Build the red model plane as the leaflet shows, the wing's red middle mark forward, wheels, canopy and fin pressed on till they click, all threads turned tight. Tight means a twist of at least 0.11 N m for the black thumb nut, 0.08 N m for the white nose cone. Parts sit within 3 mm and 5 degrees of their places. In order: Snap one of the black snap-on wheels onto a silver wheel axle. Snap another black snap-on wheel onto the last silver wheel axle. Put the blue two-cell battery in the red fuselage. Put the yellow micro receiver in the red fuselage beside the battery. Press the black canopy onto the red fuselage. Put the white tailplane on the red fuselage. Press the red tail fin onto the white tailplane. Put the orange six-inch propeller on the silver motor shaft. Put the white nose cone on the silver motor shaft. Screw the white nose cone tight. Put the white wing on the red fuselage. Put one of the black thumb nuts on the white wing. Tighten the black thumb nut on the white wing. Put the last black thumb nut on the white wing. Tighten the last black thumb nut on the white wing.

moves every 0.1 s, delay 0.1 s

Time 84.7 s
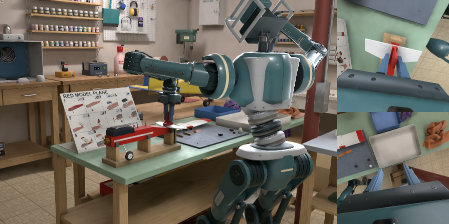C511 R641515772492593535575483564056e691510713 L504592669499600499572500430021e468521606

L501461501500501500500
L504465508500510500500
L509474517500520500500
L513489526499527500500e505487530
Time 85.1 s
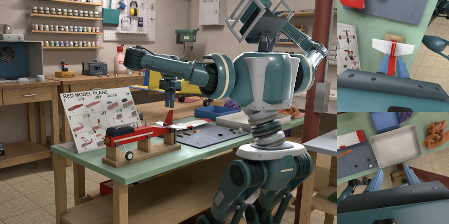C511 R641515771492593535575483564056e691510713 L505577672499600500564501423021e469516605

L515500532499531500503e507489537
L516509532500532499500e508495537
L516512530500532499500
L515513529500532500500
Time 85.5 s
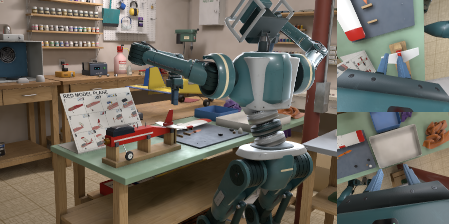C511 R641515772492593535575483564056e691510713 L512577685499600499523499403024e472512620

L515514529500533500503
L514514528501532500500
L514515527501532500500
L514516526500532500500
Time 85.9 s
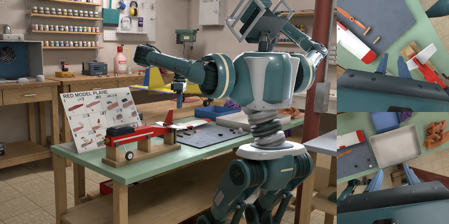C511 R641515772492593535575483564056e691510713 L518583697499600499474499403027e476514635

L513516526500532500500
L513516525501532500500e514508524
L513517525501532500504e515507523
L513517525500532500500
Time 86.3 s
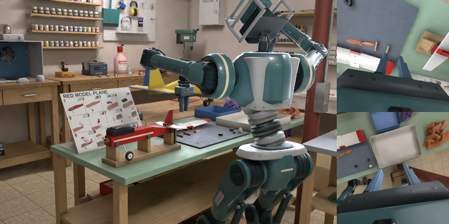C511 R641515772492593535575483564056e691510713 L524591709499600500431499427027e482519647

L513517525500532500500
L513518525500532499500
L513519525500532499500
L513519525501532500500
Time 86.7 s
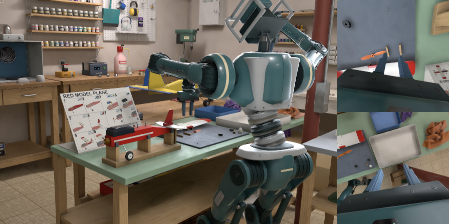C511 R641515772492593535575483564056e691510713 L529598718500600499407499463031e490524657

L514520526501532500500
L514521526501532500500
L513522526501532500500
L513523526500532500500
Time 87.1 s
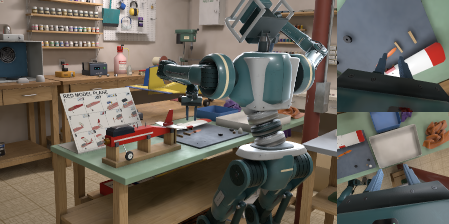C511 R641515772492593535575482564056e691510713 L535606730500600500401500511031e500532666

L514525526500531500500
L511523520501524500500
L508519514501517500500
L503511507501509500500
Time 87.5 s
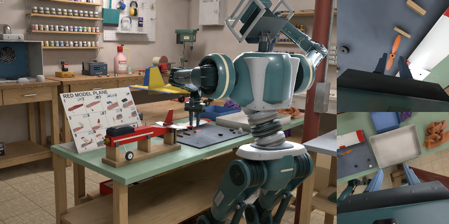C511 R641515772492593535575483564056e691510713 L541618741500600500416500555031e513541674

L501503502
hold
hold
hold
hold
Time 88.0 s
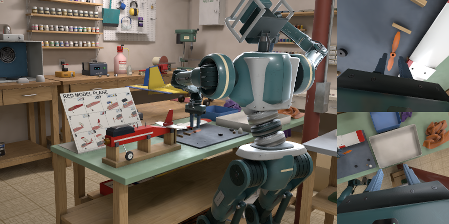C511 R641515772492593535575483564056e691510713 L542620742500600500419500559031e516543675

L500509501499500500500
L501518501498500500500
L501518500
L500514500
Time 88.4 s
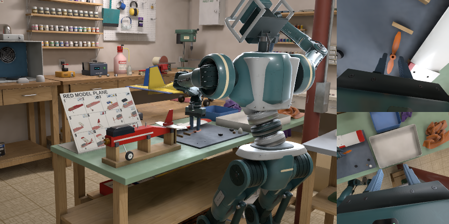C511 R641515772492593535575483564056e691510713 L542624743500600498419501559031e519546675

hold
L500502500
L500501500500501500469
hold
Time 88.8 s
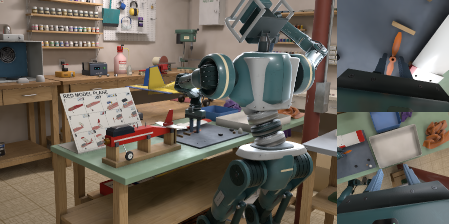C511 R641515772492593535575483564056e691510713 L542627743500600499419501559031e521548675

hold
hold
hold
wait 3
L499489498
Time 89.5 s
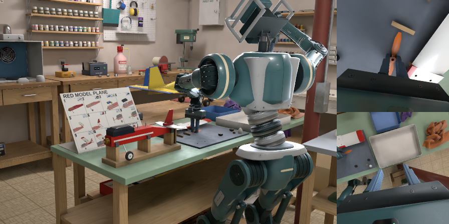C511 R641515772492593535575483564056e691510713 L542627743500600499420501560017e521548675

L496477495500500499500
L489464489502500497500
L484456482504501494500
L481452478507502490500
